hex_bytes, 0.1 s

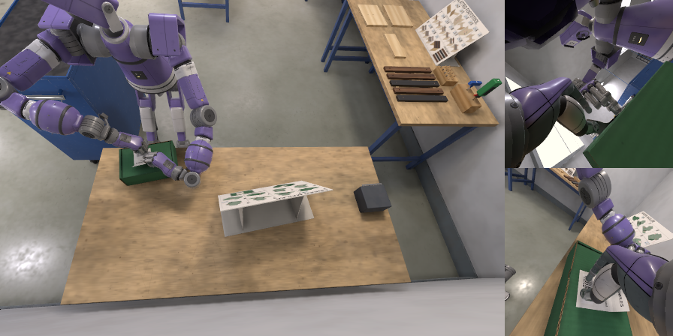R -437 943 539, 4 100 0, 100 -4 0, 9, tips 15 30 124, 15 64 125, 6 44 74, -10 40 66. L -390 918 478, -89 42 18, 33 87 -37, 12, tips 16 -26 125, 15 -63 125, 7 -44 73, -10 -40 66. Base. Camera 1039, 7 89 45, 100 -8 0

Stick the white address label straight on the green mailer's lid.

800800800800800800E5F8008008008008008008008008008008008008028037F7800800800E6C7F97ED7FB800800800800800800800800800800800800
